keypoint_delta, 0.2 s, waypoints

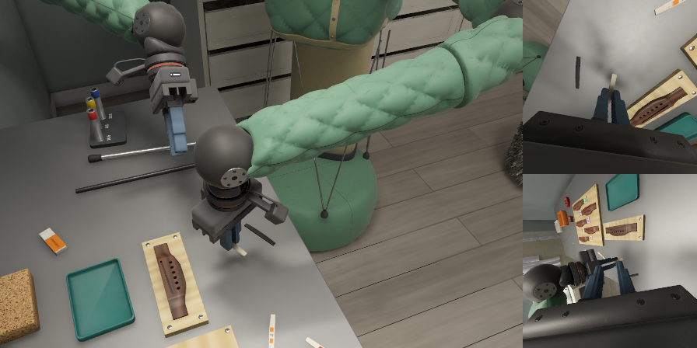R -138 513 600, 17 65 -74, -37 74 56, 24. L -52 635 501, -2 100 10, -67 6 -74, 8. Camera 690, 0 69 72, 100 0 0

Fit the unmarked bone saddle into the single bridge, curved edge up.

R542554482494460479511471471 L495463466489489565489489539
